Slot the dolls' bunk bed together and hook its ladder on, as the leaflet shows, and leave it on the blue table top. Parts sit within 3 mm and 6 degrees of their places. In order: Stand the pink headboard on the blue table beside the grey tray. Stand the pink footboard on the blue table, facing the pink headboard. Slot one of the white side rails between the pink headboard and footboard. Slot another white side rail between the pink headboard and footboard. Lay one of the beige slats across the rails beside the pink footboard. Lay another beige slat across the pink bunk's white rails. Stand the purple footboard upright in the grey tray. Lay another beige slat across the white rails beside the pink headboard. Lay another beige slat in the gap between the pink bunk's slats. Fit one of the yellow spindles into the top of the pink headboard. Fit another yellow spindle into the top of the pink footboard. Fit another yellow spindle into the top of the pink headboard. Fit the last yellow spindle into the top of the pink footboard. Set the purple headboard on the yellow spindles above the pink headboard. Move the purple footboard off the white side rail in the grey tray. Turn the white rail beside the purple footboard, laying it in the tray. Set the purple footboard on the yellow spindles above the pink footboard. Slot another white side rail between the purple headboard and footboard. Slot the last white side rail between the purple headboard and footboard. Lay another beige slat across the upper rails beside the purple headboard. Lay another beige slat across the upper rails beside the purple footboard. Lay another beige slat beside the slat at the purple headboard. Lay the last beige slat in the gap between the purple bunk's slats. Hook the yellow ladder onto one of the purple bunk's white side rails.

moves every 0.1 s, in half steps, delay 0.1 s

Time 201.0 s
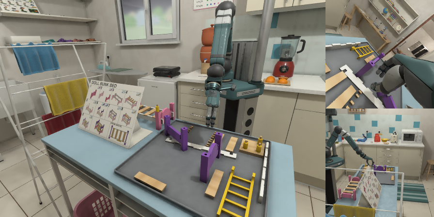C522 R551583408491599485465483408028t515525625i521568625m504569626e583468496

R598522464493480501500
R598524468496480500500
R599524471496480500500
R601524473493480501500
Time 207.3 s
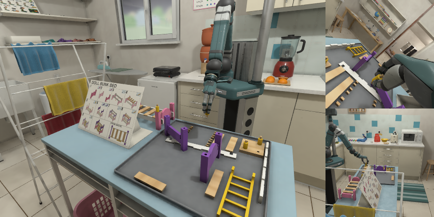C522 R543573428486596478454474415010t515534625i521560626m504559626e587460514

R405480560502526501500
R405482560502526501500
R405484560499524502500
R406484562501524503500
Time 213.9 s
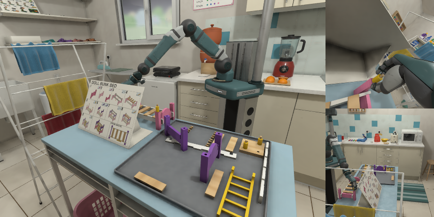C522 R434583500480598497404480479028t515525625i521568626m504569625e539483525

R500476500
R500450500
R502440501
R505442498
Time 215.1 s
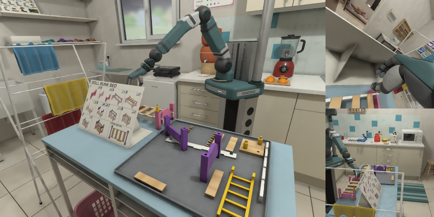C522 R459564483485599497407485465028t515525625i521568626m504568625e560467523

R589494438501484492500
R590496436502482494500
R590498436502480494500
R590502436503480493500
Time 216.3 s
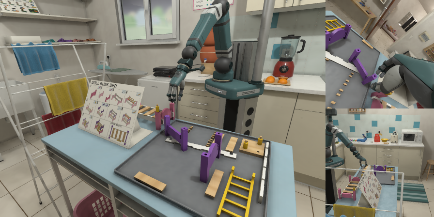C522 R517568445498600501432499426028t515525625i521568626m504568625e582459518

R592524437504476495500
R592526437504476495500
R590528436504476495500
R592532437503476497500
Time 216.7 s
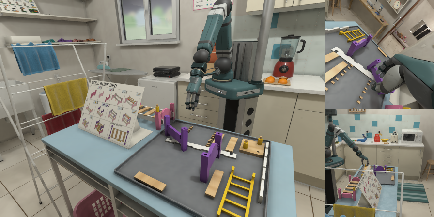C522 R536573433500600504447503415028t515525625i521568626m504568625e584460513

R592534437503476497500
R591534439504478495500
R590536441504478495500
R590538441503478497500
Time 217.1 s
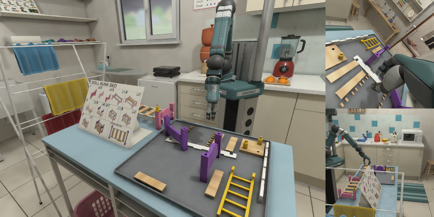C522 R555580420501600508462508408028t515525625i521568626m504568625e586463503

R590538441503478497500
R590536441505478498500
R584534445505480498500
R576532450503484499500
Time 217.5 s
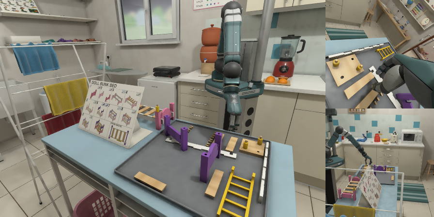C522 R573588408501599512478512403028t515525625i521568626m504568625e589469492

R560526460501488498500
R543518475501492498500
R524508489500496500500
R509500495500498500500
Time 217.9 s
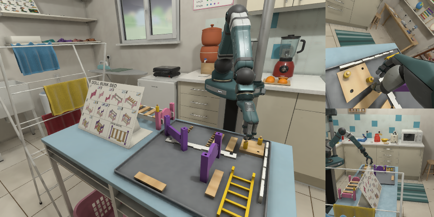C522 R584593401501599514486514402028t515525625i521568626m504568625e593474484

hold
hold
R500520500
R500538500
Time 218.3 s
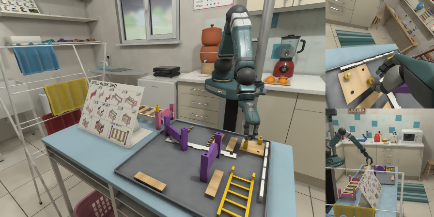C522 R584593400501599514487514402028t515525625i521568626m504568625e593474484

R501544498
R501542498
R499534502
R499522502
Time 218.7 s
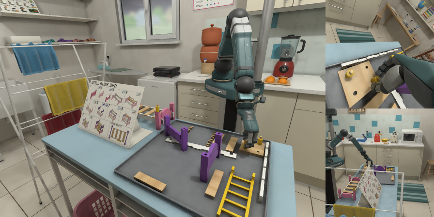C522 R584603400501599514487514402028t515525625i521568626m504568625e592479479

R500510500
hold
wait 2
Rt500506500i500494500m500495500
hold
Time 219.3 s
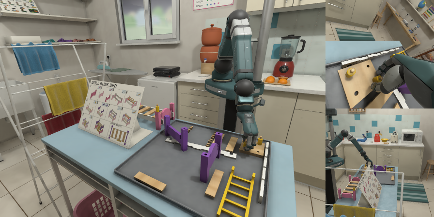C522 R584605400501599514487514402028t515525625i521568626m504568625e592480477

Rt500506500i500494500m500495500
Rt500506500i500494500m500495500
Rt500506500i500494500m500495500
Rt500506500i500494500m500495500
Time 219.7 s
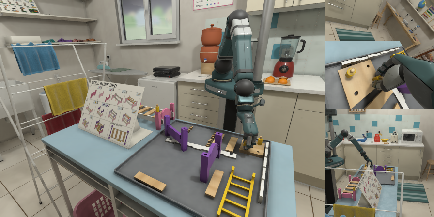C522 R584605400501599514487514402014t515532625i521561626m504562625e592480477

Rt500504498i500497499m500499499
Rt501509497i499496498m501498499
Rt501513495i499493497m501497498
Rt501513496m500496498
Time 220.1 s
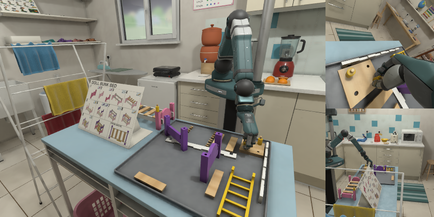C522 R584605400501599514487514402011t515534625i521559626m504561626e592480477

hold
Ri500492497m500495498
hold
hold
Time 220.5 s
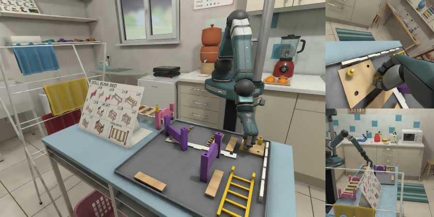C522 R584605400501599514487514402009t515535624i522558625m504561625e592480477

Rt502511497
Ri499494498
hold
hold
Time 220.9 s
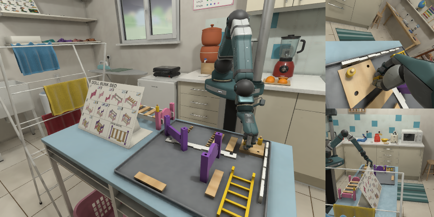C522 R584605400501599514487514402009t515535624i522557625m504561625e592480477

Ri499495498
hold
hold
hold
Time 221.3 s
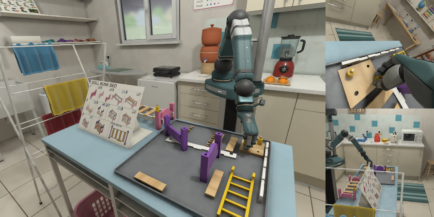C522 R584605400501599514487514402009t516536624i522558625m504561626e592480477

hold
R499478502
R495460507
R484464523500504500500
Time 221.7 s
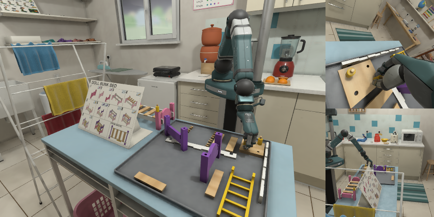C522 R584603400501599514487514402009t516536624i522558625m504561626e592479478

R468476539500508500500
R452480556500512500500
R442480571500516500500
R437478577500518500500
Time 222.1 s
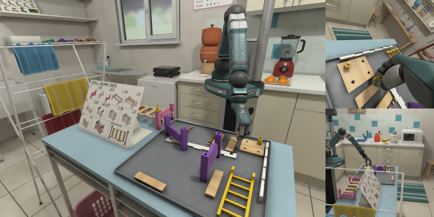C522 R578597408501599514481514403009t516536624i522558625m504561626e590473486

R432478578500520500500
R431480579502520501500
R431480579502520501500
R431478579502522501500
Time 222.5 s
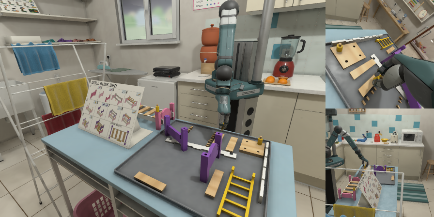C522 R565592425503599513467513406009t516536624i522558625m504561626e587466497

R429478581502524501500
R429478581502526501500
R429478581502526501500
R429478581502526501500
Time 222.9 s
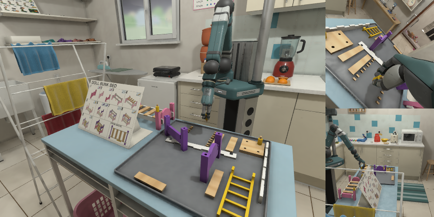C522 R551587442506599512451513414009t516536624i522558625m504561626e585461509

R430478583502528501500
R429480585502528501500
R428480582502528501500
R427478584502528501500
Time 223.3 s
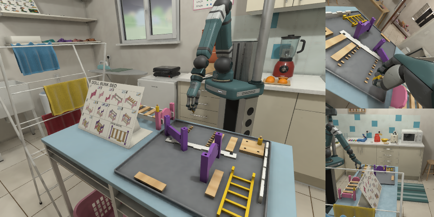C522 R537583459508599511435514425009t516536624i522558625m504561626e586459519

R429478585502530501500
R429478585502530501500
R429478585502528501500
R434480578502526501500
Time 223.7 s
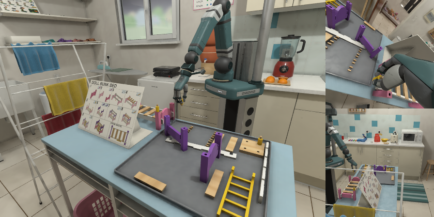C522 R521577478511599508419514444009t516536624i522558625m504561626e587457527

R445486568502522501500
R463502545502514501500
R481516524
hold
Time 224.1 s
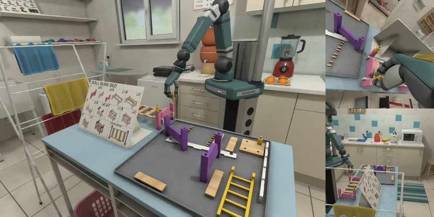C522 R512576489512599507412514455009t516536624i522558625m504561626e584457529

R496504505
hold
hold
hold
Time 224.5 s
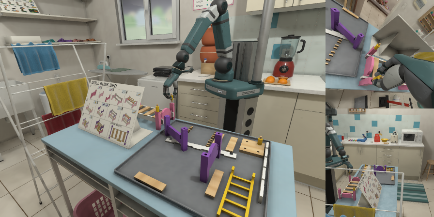C522 R511577490512599508412514455009t516536624i522558625m504561626e584457528

hold
R500500500499500502500
R500502500
R502502501498498504500
R503502499
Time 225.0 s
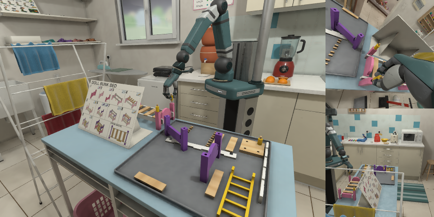C522 R511578490511599507412513455009t516536624i522558625m504561626e584457528

R503502499498498504500
R500504500
R500504500499498502500
R502502501499498502500
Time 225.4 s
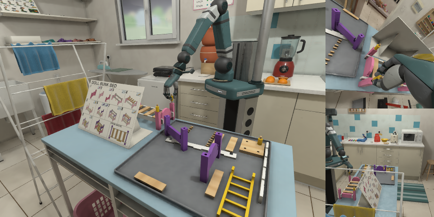C522 R512578490508599507412511454009t516536624i522558625m504561626e584457529

R502502501498498504500
R500502500498498504500
hold
hold
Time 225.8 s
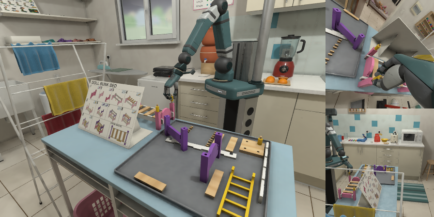C522 R512579490506600507412508453009t516536624i522558625m504561626e584457529

hold
R502502501
hold
R501504498
R500506500
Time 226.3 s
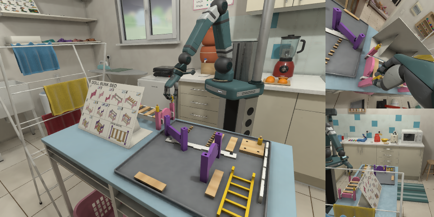C522 R512579490506600507412508453009t516536624i522558625m504561626e584457528

R500508500
R500512500
R500514500
R500512500
